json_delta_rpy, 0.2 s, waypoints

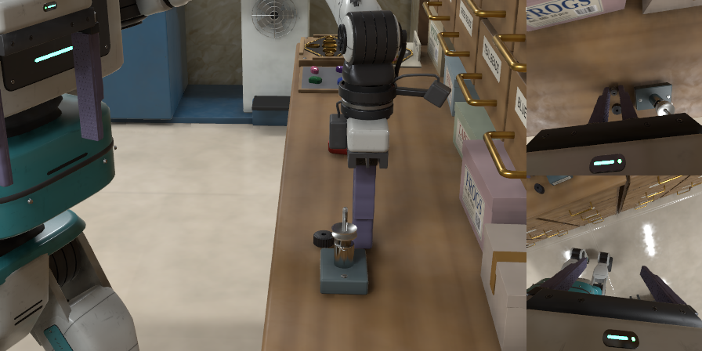R 309 -208 1063, 0 0 -100, 0 -100 0, 128. L 533 106 877, 0 0 -100, 44 -90 0, 21. Camera 923 -834 1400, -45 80 -40, 87 49 -1

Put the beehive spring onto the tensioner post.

{"right": {"position": {"x": 0.3, "y": 0.3, "z": -0.1}, "rotation": {"roll": 0.0, "pitch": 0.0, "yaw": -0.6}}, "left": {"position": {"x": 0.2, "y": -0.2, "z": 0.9}, "rotation": {"roll": -0.1, "pitch": -0.1, "yaw": 0.0}, "grip": 0.00}}
